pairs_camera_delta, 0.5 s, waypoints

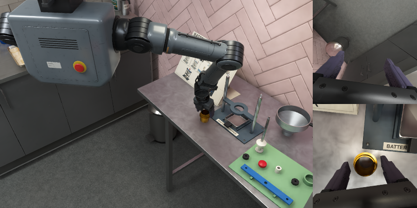R 266 43 1605, 22 55 80, 78 40 -49, 72. L -389 -355 1833, 3 75 66, -99 -9 15, 94. Base. Camera 1159, -3 -75 -66

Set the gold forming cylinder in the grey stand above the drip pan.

R: position x=+2 y=+2 z=+3 rotation rx=+0.1 ry=+0.1 rz=+0.0 grip=-40 | L: position x=+0 y=+0 z=+0 rotation rx=+0.0 ry=+0.0 rz=+0.0 | base forward=+0 left=+0 turn_left=+0.0
